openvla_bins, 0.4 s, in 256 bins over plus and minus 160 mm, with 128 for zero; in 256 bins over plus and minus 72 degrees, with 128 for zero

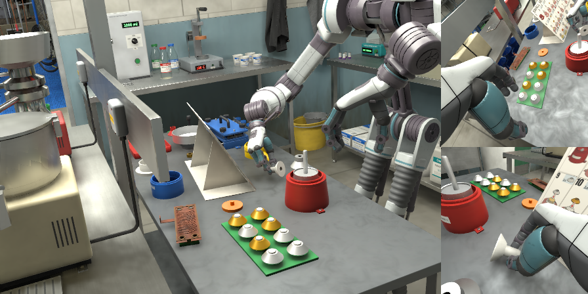R 193 81 1715, 46 89 0, -60 32 -73, 6, tips 21 40 153, 24 76 155, 9 56 79. L 322 -7 1051, 9 94 33, 89 7 -46, 69, tips 21 -13 153, 34 -103 154, 9 -103 154. Base. Camera 716, -9 -94 -34

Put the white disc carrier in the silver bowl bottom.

131 108 115 132 123 135 0 128 131 127 128 125 127 128 128 128 128 128 128 128 128 128 149 128 128 128 128 128 128 128 128 128 128 128 128
